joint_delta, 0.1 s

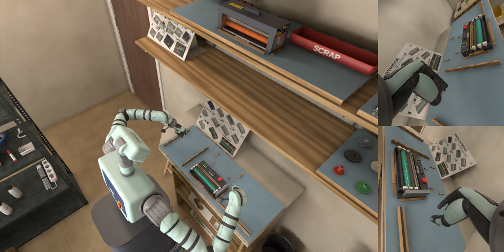R joints 19 63 8 113 108 -97 18, 450 -350 161, 0 0 -100, 79 61 0, 11, tips 13 22 105, 13 57 105, 5 36 62. L joints 55 68 -43 114 95 -66 26, 497 177 158, 5 -5 -100, -67 74 -7, 0, tips 18 -37 68, 15 -39 104, 5 -36 63. Torso joints 247. Base. Camera -93 -685 1418, 40 53 -74, 78 -63 -3

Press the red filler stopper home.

R501500499499500500500500t500500500i500500500m500500500 L475548521452620493340500t501500501i500499501m500500500
